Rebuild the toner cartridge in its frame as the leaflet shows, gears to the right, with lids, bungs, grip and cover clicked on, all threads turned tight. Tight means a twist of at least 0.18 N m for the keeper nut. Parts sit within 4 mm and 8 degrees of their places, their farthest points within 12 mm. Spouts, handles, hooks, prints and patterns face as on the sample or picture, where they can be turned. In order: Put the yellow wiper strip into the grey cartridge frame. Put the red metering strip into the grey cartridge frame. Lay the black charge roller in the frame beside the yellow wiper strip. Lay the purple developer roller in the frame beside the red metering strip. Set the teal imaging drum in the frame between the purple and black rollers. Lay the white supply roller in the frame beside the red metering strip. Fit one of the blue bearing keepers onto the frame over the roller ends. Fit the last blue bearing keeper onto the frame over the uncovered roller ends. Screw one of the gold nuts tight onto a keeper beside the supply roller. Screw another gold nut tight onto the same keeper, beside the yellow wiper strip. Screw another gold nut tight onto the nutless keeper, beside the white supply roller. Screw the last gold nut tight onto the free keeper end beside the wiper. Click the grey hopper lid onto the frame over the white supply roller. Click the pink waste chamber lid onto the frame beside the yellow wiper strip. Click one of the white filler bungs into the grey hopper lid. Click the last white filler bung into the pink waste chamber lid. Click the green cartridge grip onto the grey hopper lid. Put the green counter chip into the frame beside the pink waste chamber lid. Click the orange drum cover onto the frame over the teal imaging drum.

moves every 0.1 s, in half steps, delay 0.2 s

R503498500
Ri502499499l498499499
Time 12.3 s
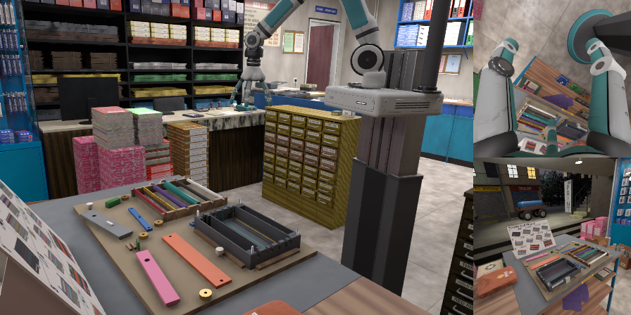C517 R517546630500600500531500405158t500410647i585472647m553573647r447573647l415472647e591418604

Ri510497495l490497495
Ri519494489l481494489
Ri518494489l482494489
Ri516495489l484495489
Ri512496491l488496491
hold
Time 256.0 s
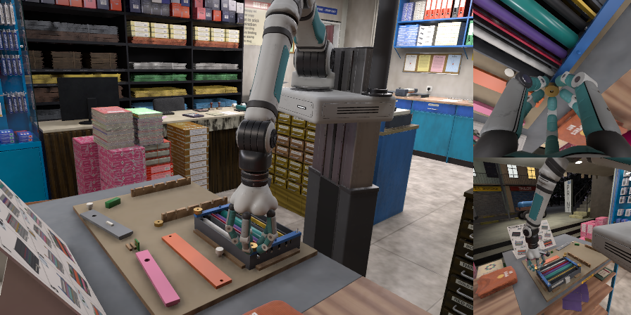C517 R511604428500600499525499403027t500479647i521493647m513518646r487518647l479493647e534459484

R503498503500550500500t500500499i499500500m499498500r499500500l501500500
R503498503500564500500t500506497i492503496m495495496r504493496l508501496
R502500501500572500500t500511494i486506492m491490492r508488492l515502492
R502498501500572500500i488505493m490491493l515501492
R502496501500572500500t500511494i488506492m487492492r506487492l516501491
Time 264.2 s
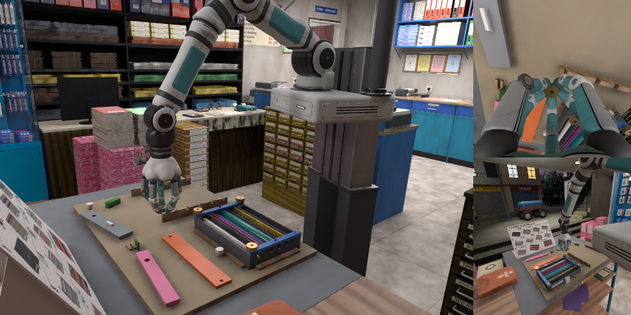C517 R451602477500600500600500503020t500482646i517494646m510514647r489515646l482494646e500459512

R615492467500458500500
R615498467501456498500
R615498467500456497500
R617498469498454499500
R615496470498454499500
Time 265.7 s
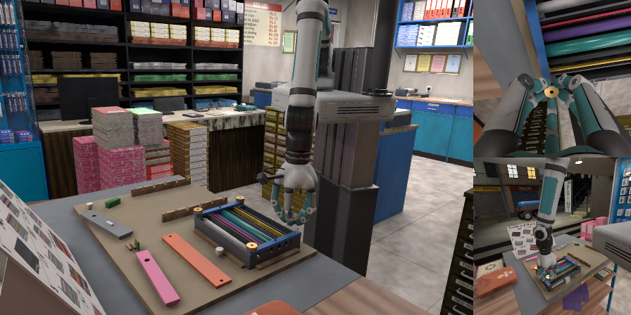C517 R539599451499600500543500590020t500482646i517494646m510514647r489515646l482494646e548442492

hold
R502500501
hold
hold
hold
hold
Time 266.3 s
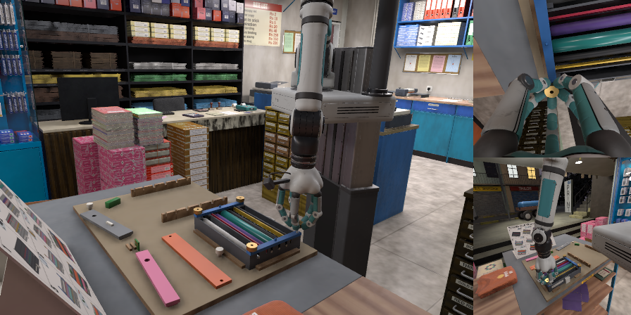C517 R541600450500600500542500591020t500482646i517494646m510514647r489515646l482494646e550444490

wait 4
R499500504
R499502507
R501504508
R500506506t500508496m495491495r506492495l510503496
R502508504
R500508503
R500506503
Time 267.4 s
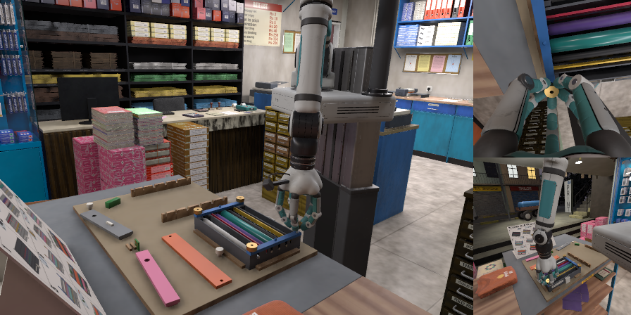C517 R540602451500600500542500591020t500482646i517494646m510514647r489515646l482494646e549444489

R500506503
R500506503
hold
hold
R500502503500504500500t500510495i488505494m493489493r508490494l513504493
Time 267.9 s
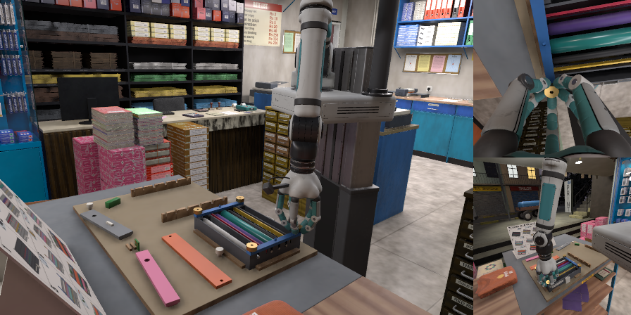C517 R541604451500600500542500591020t500482646i517494646m510514647r489515646l482494647e549446488

R500502503500510500500i488505493r508489493
R500502503500520500500
R500502503500536500500l513503493
R500502503500564500500
R500502503500590500500
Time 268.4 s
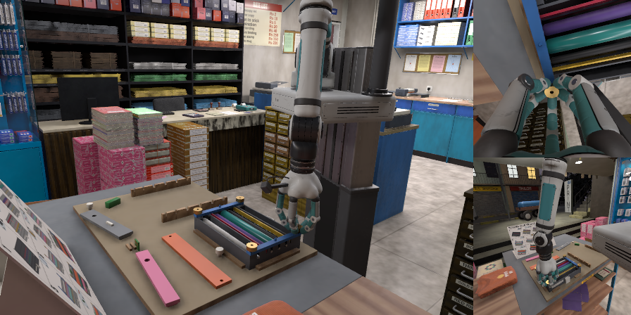C517 R541604451500600500551500586020t500482646i516494646m510514647r489515646l483495647e549446488

R500502503500604500500
R500500503500608500500
R500500503500606500500
R500502503500606500500
R500502503500606500500
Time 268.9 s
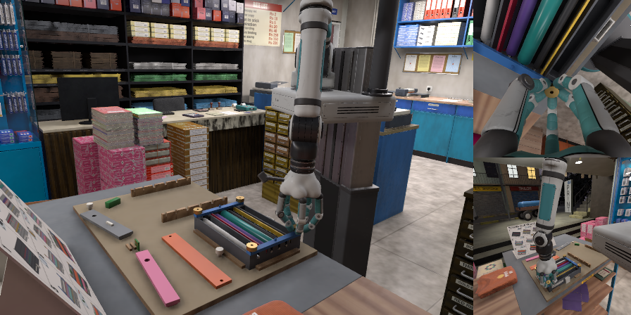C517 R541604451500600500598500517020t500483646i516494646m510514647r489515646l483495646e549446488

R500500503500606500500
R500500503500606500500
R497500503500606500500
R497500503500606500500
R500500503500606500500
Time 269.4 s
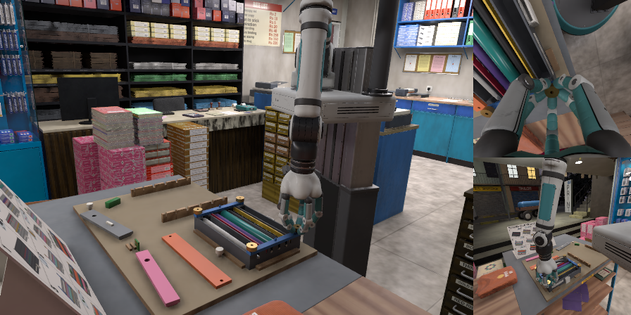C517 R541604451500600500576500435020t500483646i516494646m510514647r489515646l483495646e549446488

R500500503500606500500
R499500504500604500500i488506493m491488492l513502493
R499500504500604500500
R499500504500606500500
R499500504500606500500
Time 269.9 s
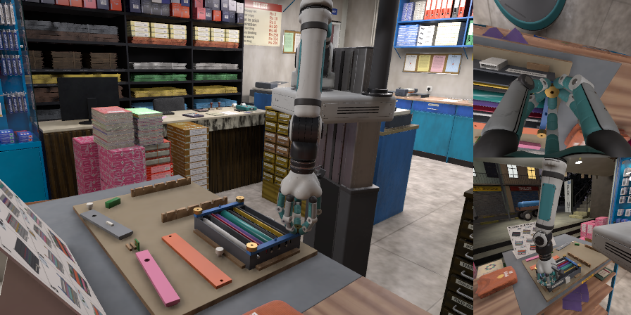C517 R541604451500600500480500402020t500483646i517494646m510514647r489515646l483495646e549446488

R499500504500606500500
R499500504500604500500
R499500504500604500500
R499500504500606500500
R499500504500606500500
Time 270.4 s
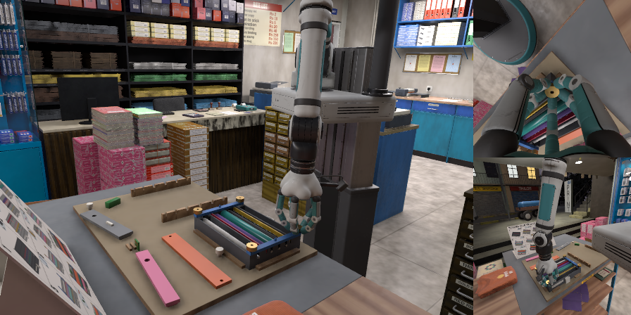C517 R541604451500600500408500461020t500483646i517494646m510514647r489515646l483495646e549446488

R499500504500606500500
R499500504500606500500
R499500504500604500500
R499500504500604500500
R500500506500606500500
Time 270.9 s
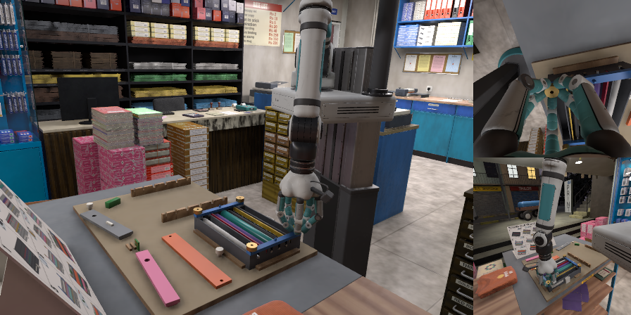C517 R541604451500600500416500555020t500482646i517494646m510514646r489515646l483494646e549446488

R500500506500606500500
R499500504500604500500
R500500503500578500500
R500500503500536500500
hold
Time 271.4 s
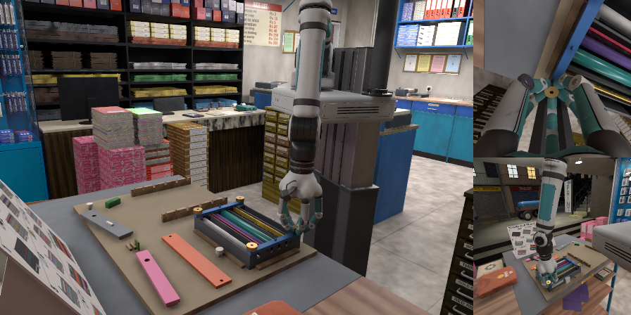C517 R540604451500600500496500600019t500482646i517495646m510514646r489515646l483494646e549446488

hold
R500498503500496500500t500507496i492504496m494492495r506492495l509502495
R502498504500490500500t500502499i498501499m498498499r502498499l503501499
R502498504500478500500t500499500i501500500m501500500r500501500l499500500
R502496501500464500500m501500500r500501500
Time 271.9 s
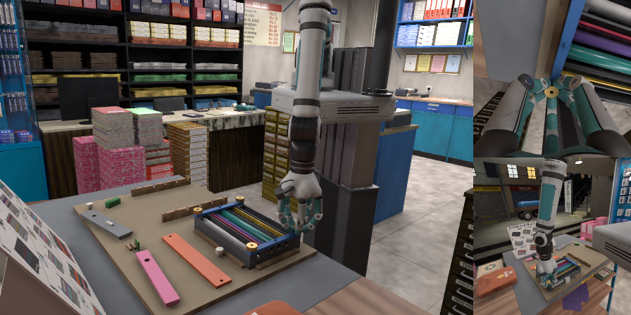C517 R540604451500600500504500600020t500482646i517495646m510514646r489515646l483494646e549446488

R502496501500436500500m501501500r500501500l499500500
R502498501500410500500t500499500i501500500r499501500
R500498503499396502500t500497499i503499499m501502499r498502499l497499499
R502498504499394502500
R502498504500394500500t500498500r499501500l498499500
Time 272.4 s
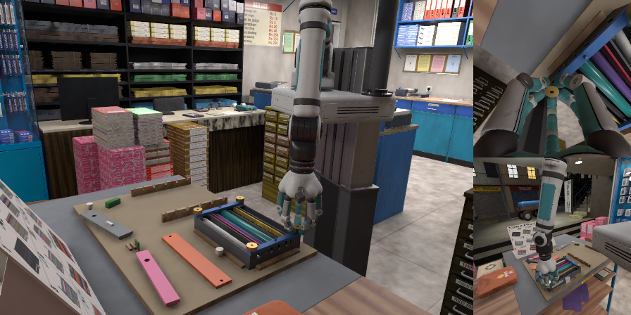C517 R541604451500600500449500586024t500480647i519494647m511516647r488517647l481493647e549446488

R502498501500396500500i501500500
R500498500500396500500
R499498502500394500500m501501500
R500498503500394500500i500500501
R500498503500396500500m502501501
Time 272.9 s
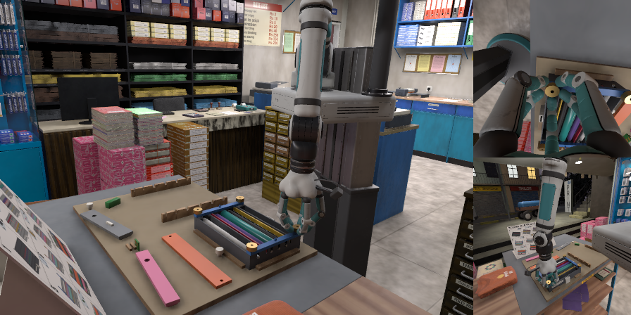C517 R541604451500600500400500506029t500477647i521493646m512517646r486518647l478492647e549446488

R502498501500396500500
R502498501500394500500m501501500
R500500503500394500500
R500498503500394500500i501500500
R500498503500394500500
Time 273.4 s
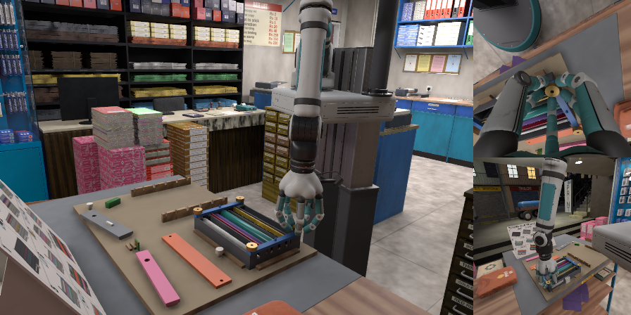C517 R541604451500600500439500420030t500477647i521493647m514518647r486518647l478492647e549446488

R500498503500396500500
R500498503500396500500
R502498501500394500500
R502498501500394500500
R500498503500394500500
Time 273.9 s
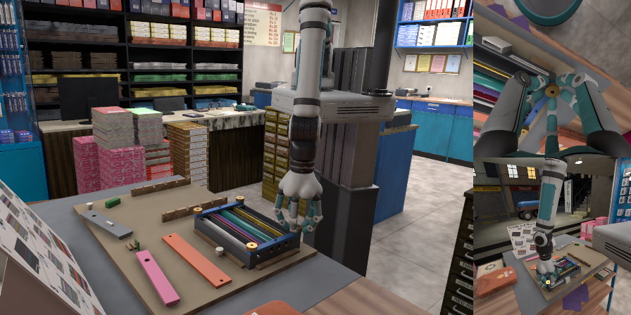C517 R541604451500600500532500405030t500477647i522493647m514519646r486518647l478492647e549446488

R500498503499394502500
R500498503499396502500
R502498501500396500500
R502498501500394500500
R500500503500394500500
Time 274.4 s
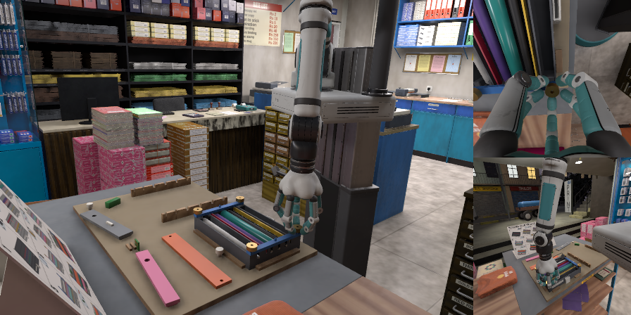C517 R541604451500600500596500473030t500477647i522493647m514519646r486518647l478492647e549446488

R500500503500396500500
R500498503500396500500
R500498503500394500500
R500498503500394500500
R502498501500422500500
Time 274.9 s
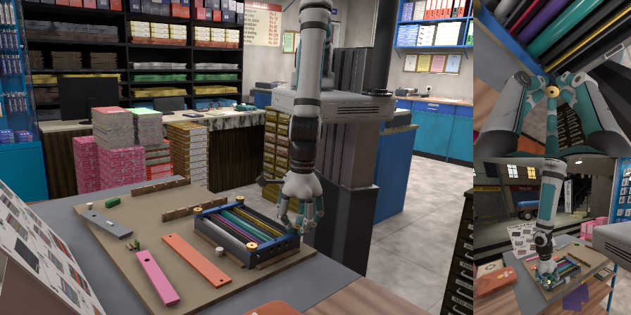C517 R541604451500600500576500565030t500477647i522493647m514519646r486518647l478492647e549446488

R502498501500464500500
hold
hold
R500498503500504500500t500502500i497500500m499499500r501499500l502501500
R500498503500510500500t500505500i495501500m497497500r503496500l504502500
